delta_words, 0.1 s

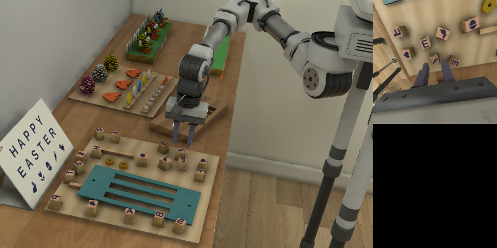R 90 788 1345, 0 100 0, -99 0 15, 30. Base. Camera 1661, 6 48 88, 99 -13 0

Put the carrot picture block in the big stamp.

R down 8 B500500500
